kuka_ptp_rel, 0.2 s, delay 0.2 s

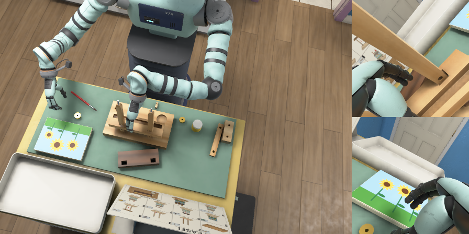R joints 26 36 14 114 80 -106 59, 518 -316 130, 10 35 -93, 99 -8 8, 45, tips 12 11 104, 20 68 105, 6 68 105. L joints 77 24 -54 98 79 -125 115, 530 -10 142, -1 4 -100, -100 0 1, 74, tips 12 4 105, 20 -83 106, 6 -83 105. Torso joints 229. Base. Camera 999 161 1312, -41 -1 -91, -21 97 9

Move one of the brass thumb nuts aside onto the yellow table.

R: PTP_REL {A1 1.17, A2 -1.00, A3 -6.36, A4 -0.34, A5 -6.09, A6 -1.88, A7 0.57}
R: GRIP(45.1)
L: GRIP(74.6)
